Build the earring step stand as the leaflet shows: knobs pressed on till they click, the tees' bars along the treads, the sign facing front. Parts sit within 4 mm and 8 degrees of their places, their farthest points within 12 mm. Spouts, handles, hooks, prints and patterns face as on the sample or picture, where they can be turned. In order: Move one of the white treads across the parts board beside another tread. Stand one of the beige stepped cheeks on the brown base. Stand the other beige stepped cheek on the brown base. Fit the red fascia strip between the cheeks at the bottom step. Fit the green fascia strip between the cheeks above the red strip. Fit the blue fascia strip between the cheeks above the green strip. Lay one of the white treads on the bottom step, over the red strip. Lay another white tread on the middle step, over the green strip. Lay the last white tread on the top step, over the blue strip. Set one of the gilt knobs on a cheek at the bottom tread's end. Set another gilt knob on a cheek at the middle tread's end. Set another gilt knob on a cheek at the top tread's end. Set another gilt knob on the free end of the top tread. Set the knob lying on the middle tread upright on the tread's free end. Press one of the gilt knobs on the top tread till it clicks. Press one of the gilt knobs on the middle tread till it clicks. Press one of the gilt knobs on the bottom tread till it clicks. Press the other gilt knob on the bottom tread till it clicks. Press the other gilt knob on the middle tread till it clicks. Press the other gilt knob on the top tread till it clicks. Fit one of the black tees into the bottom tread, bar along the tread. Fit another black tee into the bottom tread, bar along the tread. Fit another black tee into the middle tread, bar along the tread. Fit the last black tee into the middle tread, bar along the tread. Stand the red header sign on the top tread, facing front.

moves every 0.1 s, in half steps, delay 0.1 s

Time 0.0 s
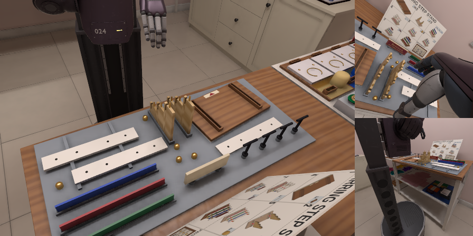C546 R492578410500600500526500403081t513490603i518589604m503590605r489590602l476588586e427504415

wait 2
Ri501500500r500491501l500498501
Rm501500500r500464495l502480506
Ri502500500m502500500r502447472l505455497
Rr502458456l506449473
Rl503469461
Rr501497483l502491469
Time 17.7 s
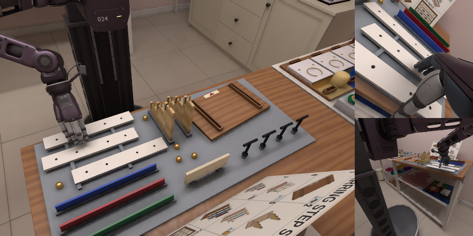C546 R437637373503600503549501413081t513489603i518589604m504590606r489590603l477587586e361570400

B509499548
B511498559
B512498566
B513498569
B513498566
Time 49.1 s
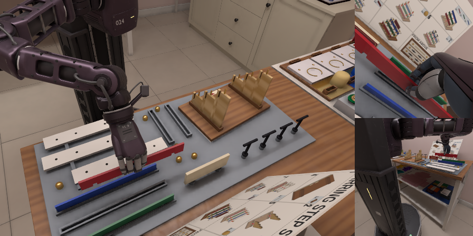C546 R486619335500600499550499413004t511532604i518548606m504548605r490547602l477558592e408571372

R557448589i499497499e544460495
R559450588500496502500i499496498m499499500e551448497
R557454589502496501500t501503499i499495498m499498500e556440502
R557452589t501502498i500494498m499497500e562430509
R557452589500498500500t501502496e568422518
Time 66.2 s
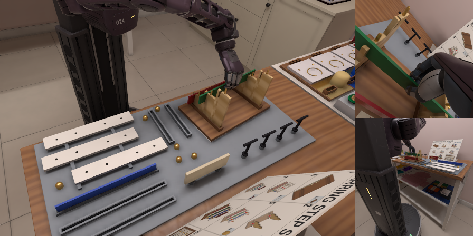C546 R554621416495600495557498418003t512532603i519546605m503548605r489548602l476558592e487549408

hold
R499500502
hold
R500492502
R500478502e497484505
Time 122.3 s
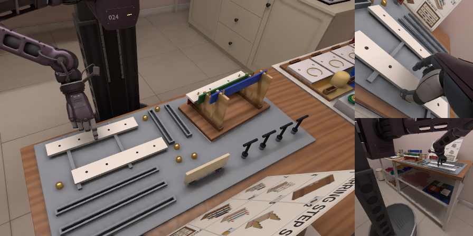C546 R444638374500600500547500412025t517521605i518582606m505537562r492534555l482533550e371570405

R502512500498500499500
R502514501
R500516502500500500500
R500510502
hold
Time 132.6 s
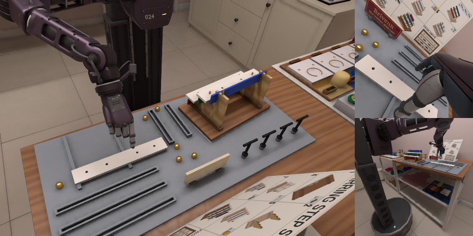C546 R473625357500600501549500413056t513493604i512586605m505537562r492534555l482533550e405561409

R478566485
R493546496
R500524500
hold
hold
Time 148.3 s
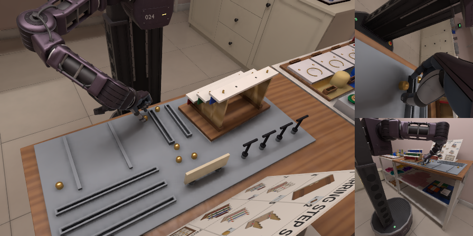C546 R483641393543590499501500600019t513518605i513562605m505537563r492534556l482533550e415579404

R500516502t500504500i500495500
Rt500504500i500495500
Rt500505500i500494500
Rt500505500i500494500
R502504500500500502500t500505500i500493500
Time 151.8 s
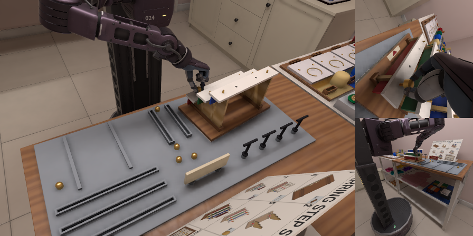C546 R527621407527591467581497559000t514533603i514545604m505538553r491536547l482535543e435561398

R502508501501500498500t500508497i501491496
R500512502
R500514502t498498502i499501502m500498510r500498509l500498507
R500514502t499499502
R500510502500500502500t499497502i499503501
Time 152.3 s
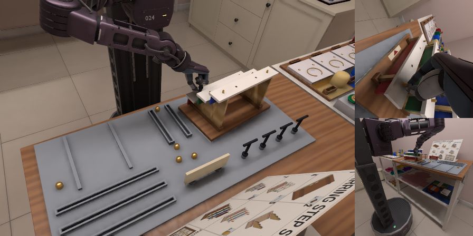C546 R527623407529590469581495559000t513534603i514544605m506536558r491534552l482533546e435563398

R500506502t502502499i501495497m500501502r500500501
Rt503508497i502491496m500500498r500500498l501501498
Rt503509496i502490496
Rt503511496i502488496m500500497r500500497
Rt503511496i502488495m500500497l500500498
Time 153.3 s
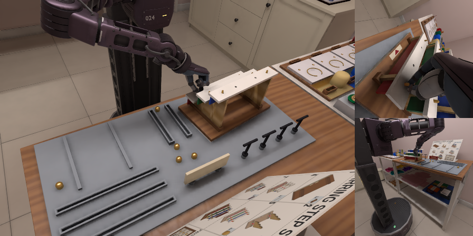C546 R527624406528591469581495559000t510534603i514546605m506536560r491534553l482533547e435564398

Rt502480500i499519500m500500501r500500501l500500501
Rt501482501i499517501m500500502r500500502
Rt501485500l500500501
Rt501491500l500500501
Rt501494500
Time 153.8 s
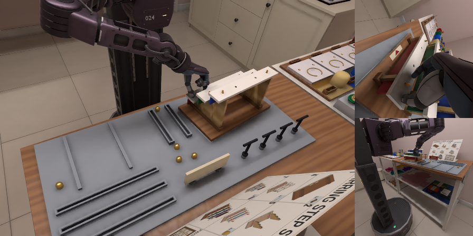C546 R527624407528591469581495559024t512514604i513565605m506536562r492534555l482533548e435564398

Rt501496500l501500501
hold
R500498502
R500482502t502500501
R501462498t501502501m500500501l500499501
R500440484500502500500t500504500
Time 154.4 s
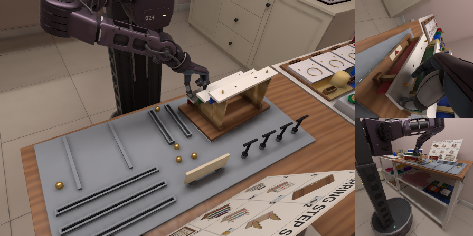C546 R527623406528591469581495559029t513509604i513565606m506536562r492534555l482533549e435563398

R499426465
R496426445498504500500t499502500
R496436427
R495446415499504502500
R495456408499504502500e508500498
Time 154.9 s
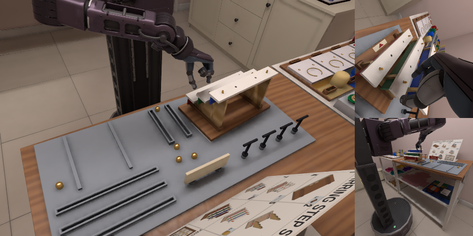C546 R526605395527591468582496557025t513513605i513565606m506536563r492534555l482532550e431558399

R495472406e517504496
R494488403498504500500e523510494
R495518408498504500500
R496548420498506500500
R497574439497506503500
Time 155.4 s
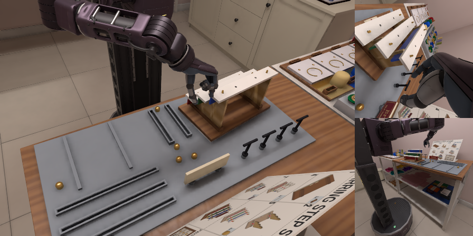C546 R525601370525591467584497555025t513513605i513565606m506536563r492534555l482532550e436561398

R497588457497506503500
R499596473496504501500e514546497
R498600484496504501500
R500596492496504501500
R500588498498504500500
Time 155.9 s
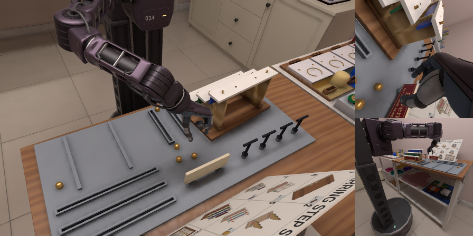C546 R524624358522591464586499551025t513513605i513565606m506536563r492534555l482532550e442574397

R500566500
R500544502
R501520504
R501506504
hold
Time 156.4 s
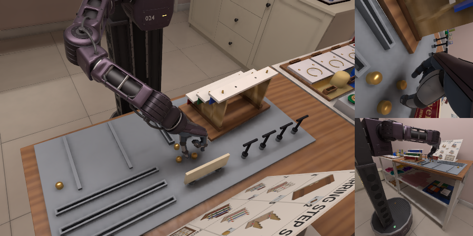C546 R524640357522590463587500550025t513513605i513565606m506536563r492534555l482532550e444583398

R500498502
hold
hold
hold
R500496502
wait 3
R501510504500502502500t500505500i500495500
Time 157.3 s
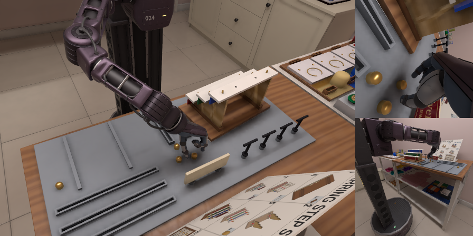C546 R524640357522590463587500550025t513513605i513565606m506536563r492534555l482532550e444583398

R501520504
R501524504t500505500i500495500e506506500
R500518502t500505500i500494500
R500510502t500505500
Rt500505500i500494500
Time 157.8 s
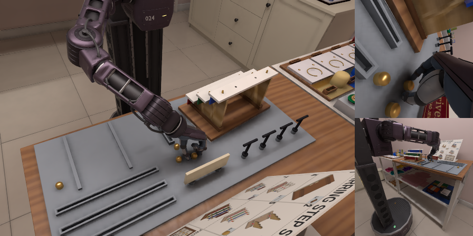C546 R524644357521591463587500549016t512519605i513559606m506536563r492534555l482532550e445584398

Rt500506500i500493500
Rt501506500i501492500
Rt500506499i501491499
Rt500506500i501489499
Rt500505500i502489499
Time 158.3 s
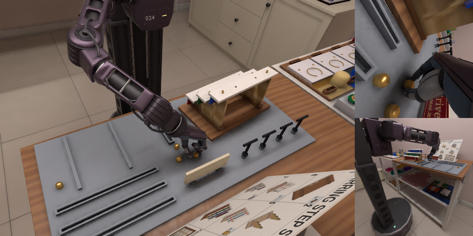C546 R524644358521591463587499549006t512527605i512555607m506536563r492534555l482532550e445585398

R498504500t501503499i502491497
R498488500t501508497i502486495m500500498r500500498l500501498
R498464500t502514494i504481492m500500497l501500498
R503428503i502486495r500500497l501500498
R504406509499498502500t501511497i501492498m500500497l501500498
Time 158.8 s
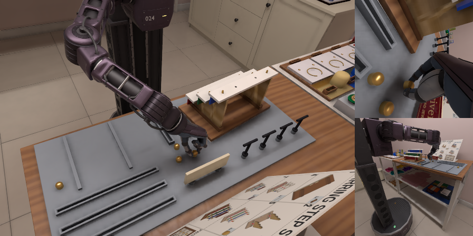C546 R524639357521591463587500549004t513526605i514550606m506536560r492534554l482533548e444583398

R505394513t501508498i500493498m500500497r500500498e489440497
R509392518500496500500r500500498l500500498e492438500
R515394527m500500497r500500498e496440501
R520398536500496500500r500501498l500501498e497442505
R527404549500496500500
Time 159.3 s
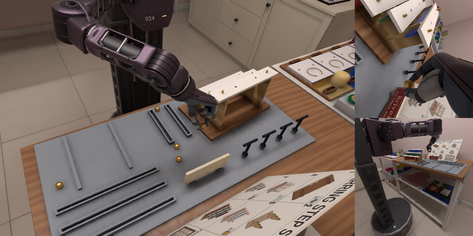C546 R526611362521591463586500551005t513527604i513552606m506537556r492533550l482533546e442568397

R534418562
R542436576500496500500
R547456587
R553476594500496500500e525462508
R553496596e533466508
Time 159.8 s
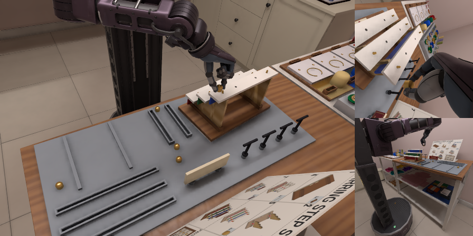C546 R536594380522591464585501553005t513527604i513552606m506537555r492534550l482534545e444555399

R553512596502496500500e539472509
R554522598e546478509
R551528594500498500500e552480511
R551532596500498500500e560478516
R551534594500496500500e565478521
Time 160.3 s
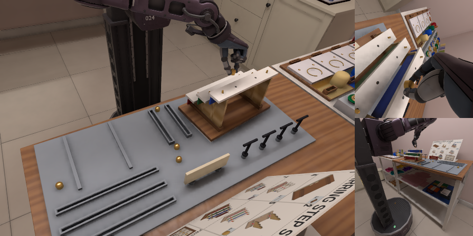C546 R550599405523591465583501556005t513527604i513552606m506537555r492534550l482534545e456547402

R550536593
R550542591500496498500m500501499r500501499
R549546589t502508498
R543552582
R537556571502498500500
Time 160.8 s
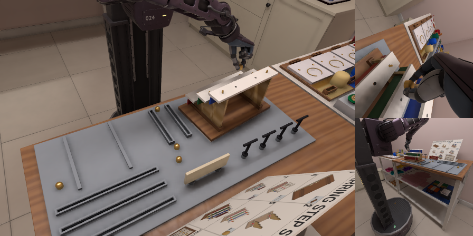C546 R563610429524591465581501558005t514527605i513552606m506538555r492535549l482534545e475544408

R523550544
R511540520
R502522508
hold
hold
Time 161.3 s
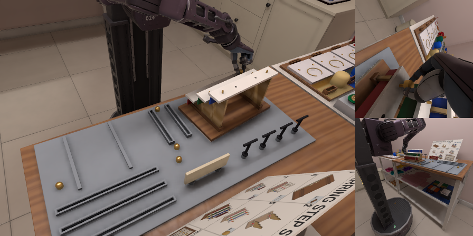C546 R568620437524591466581500559005t514527605i513552606m506538555r492535549l482534544e485552410

hold
hold
hold
R500500500t500508498
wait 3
R500502500
R498506500501500498500
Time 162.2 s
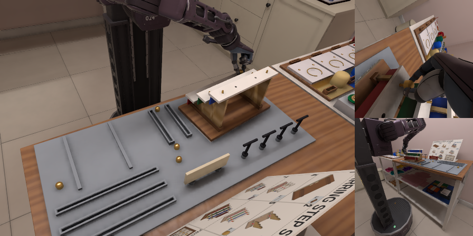C546 R568620436525591466581500559005t514527605i513552606m506538555r492535549l482534544e484553410

R498510500
R500514502
R500514502
R501514504
R500508502
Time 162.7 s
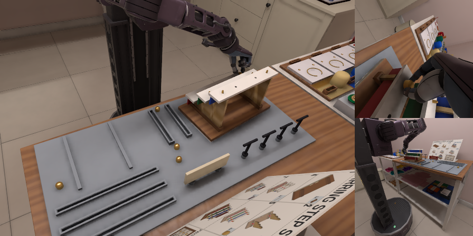C546 R567624436526591467581499559005t514527605i513552606m506538555r492535549l482534544e484556409

Rt500509497
Rt500511497i501490497l500501499
Rt501512496i502488496m500500499r500501499
Rt501509497i502490497
Rt500503499i500497499r499500500l500499500
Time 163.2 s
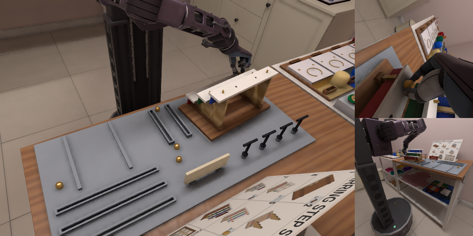C546 R567624436526591467581499559005t513527604i513552606m506538554r492536548l482535544e484557409

Rt500499500i500501500m500500501r500499501l500499501
Rt500497500i500503500m500500501
Rt500495500i500505500
Rt500484500i500516499m500500502r500499502l500500501
Rt500483500i500517499m500501503r500499504
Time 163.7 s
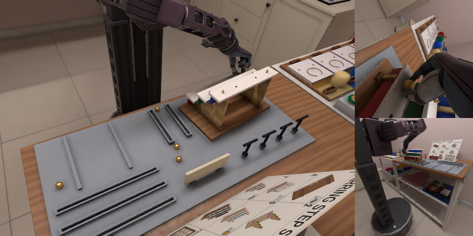C546 R568624436526591467581499559010t513523604i513555606m506538555r492535549l482534545e484557409

R500500502t500484499i500514498m500499506l501498503
Rt501490499i500502499r500500503
Ri500496500m499499504l501499502
Rt500503501i500495501r500500502l500500501
Rt500506501l500500501
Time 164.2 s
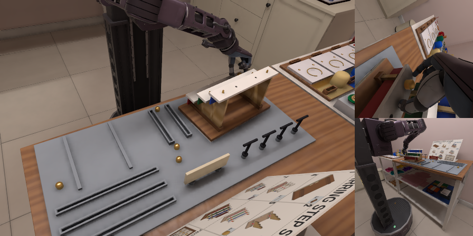C546 R568624436525591467581499559034t513505603i513567605m505537562r492534554l482532548e484557409

Rt500506501l500500501
Rt500505500r500500501l500500501
Rt501504500
hold
R500498502l500501501
R498480500
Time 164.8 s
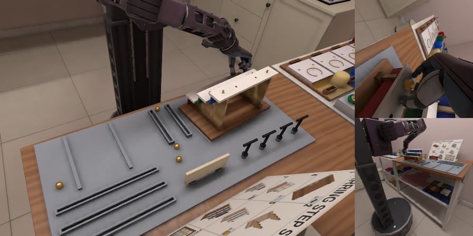C546 R567624436525591467581499559026t512512604i513565605m505537562r492534555l482532549e484557409

R493460496500504500500t500501500e488464503
R473444482500508500500e466450496
R452440465500512500500e441448488
R431450447500512500500e418458479
R420470438500512500500e410472477
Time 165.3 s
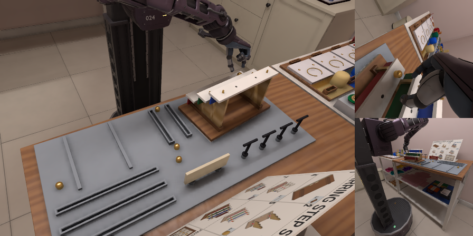C546 R560612431524591465585498553025t513514604i513565605m505537562r492534556l482533550e477547408

R415484433500518500500
R415492433500522502500
R415498433500522502500
R415504433499520502500
R415508433499520502500
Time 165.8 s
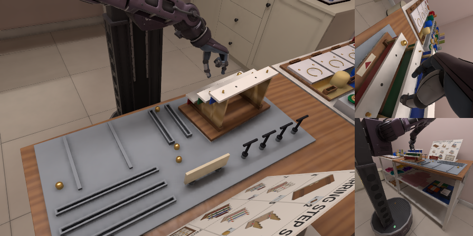C546 R537609412518591462592498538025t513514604i513565605m505537562r492534556l482533550e452544402

R417510434500518502500e412506504
R417512434500516500500
R417512434498516500500e409530508
R417514434499516502500e414536511
R415516433499516502500e411546516
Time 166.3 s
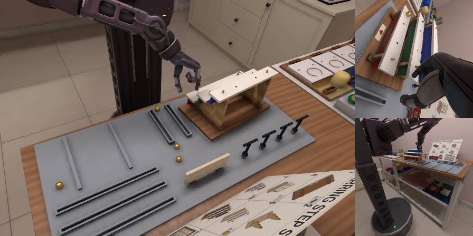C546 R515612394511591459597498523025t513514604i513565605m505537562r492534556l482533550e427549403

R417518434500514502500e419546521
R415518433500514500500e426546525
R417516434498514500500
R417516434499514502500
R417518434499516502500
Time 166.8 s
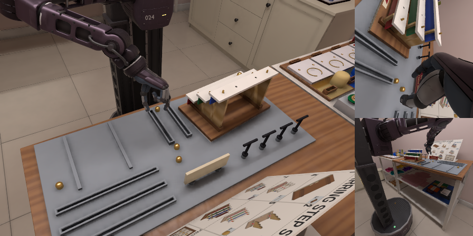C546 R492617376505591458599499511025t513514604i513565605m505537562r492534556l482533550e407560409

R417518434500516500500
R417518432500516500500
R417518434499516502500
R417520434499518502500
R417522434498520500500
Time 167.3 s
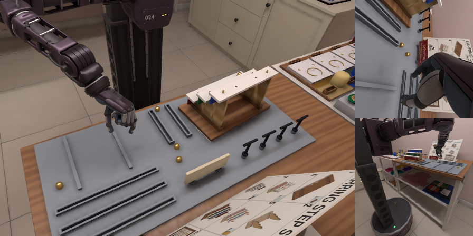C546 R469622357499591458600500496025t513514604i513565605m505537562r492534556l482533550e397566415

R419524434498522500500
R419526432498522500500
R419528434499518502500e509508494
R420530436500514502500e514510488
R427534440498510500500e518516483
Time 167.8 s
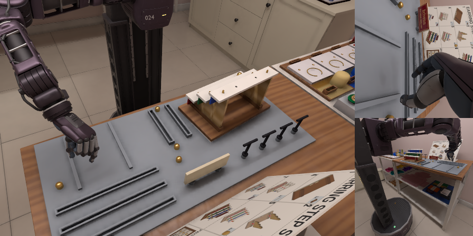C546 R447629339491591459598500478025t513514604i513565605m505537562r492534556l482533550e396570416

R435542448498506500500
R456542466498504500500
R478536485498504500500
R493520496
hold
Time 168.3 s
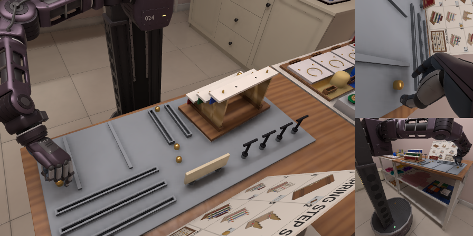C546 R434640330489590459596500473025t513514604i513565605m505537562r492534556l482533550e401575412

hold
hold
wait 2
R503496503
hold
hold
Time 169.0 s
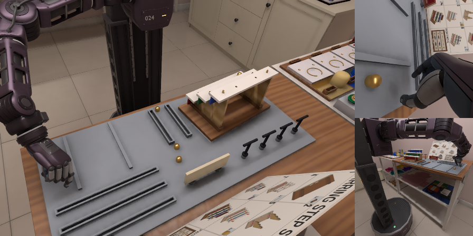C546 R434640330489590458596499473025t513514604i513565605m505537562r492534556l482533550e401576412

hold
R520496507500494500500
R543494516500488500500
R568492524500482502500
R586492530502478501500
R599490533502472500500e525488483
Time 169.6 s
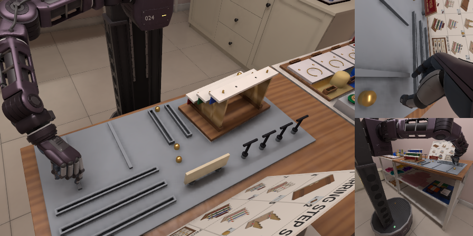C546 R442639332492590458598500481025t513514604i513565605m505537562r492534556l482533550e402575411

R603490534500468500500
R606490535500466500500
R604492536502466500500
R599492533502464500500
R595494532500464500500e548504478
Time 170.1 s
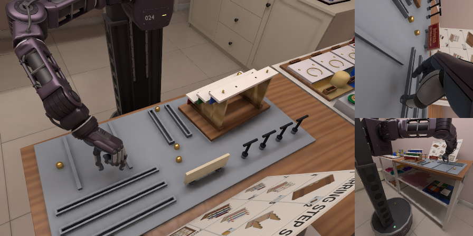C546 R469637340503591458600500509025t513514604i513565605m505537562r492534556l482533550e410573406

R590494531500462498500e554504476
R584494528500464498500
R583496526500470500500
R585500528500478500500
R590502531500484500500
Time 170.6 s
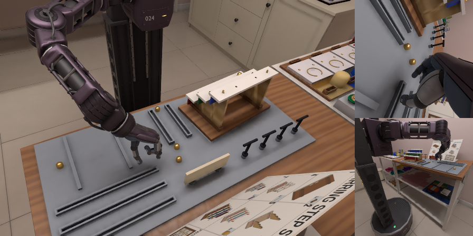C546 R493636348516591461592500540025t513514604i513565605m505537562r492534556l482533550e424575400

R585508528500490500500e557504490
R563516521500494500500e548510492
R536520513500494500500e532514496
R514514507
R503504503
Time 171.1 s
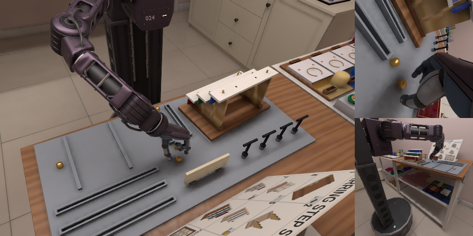C546 R512639353520591464587500549025t513514604i513565605m505537562r492534556l482533550e437577398

hold
hold
R499508502t500505500i500495500
R499516502500500498500
R500520502i500495500
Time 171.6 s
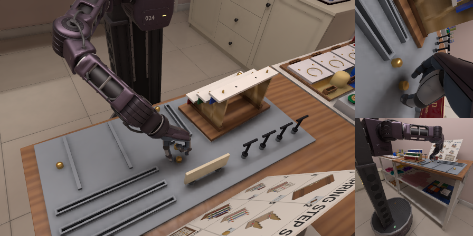C546 R512641354520591464587500549021t513516604i513563605m505537562r492534556l482533550e438578398

R501518504t500504500i500495500
R501512504t500504500
Rt500504500i500495500
Rt501505500i500495500
Rt501506500i500494500
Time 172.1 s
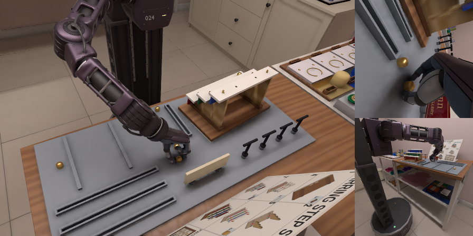C546 R512644354521591464587499549015t512520605i513559606m505537562r492534556l482533550e438581398

Ri501493500
Rt501506500i501492500
Rt501506499i501491499
R498502500t500505500i501489499
R498488499t500505500i502489499
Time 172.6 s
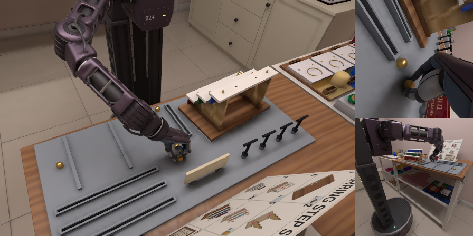C546 R512644354522591464587499550006t513527605i512555607m505537562r492534556l482533550e438581398

R500466500t501505498i502490497
R503436505498498500500t502512495i502488495m500500498r500500498l500500498e489454499
R505416513t502511496i501491496m501500497l501500498
R510404522500496500500t501509497i500493497r500500497l501500498
R517404533500496500500i501493498m500500497l501500498
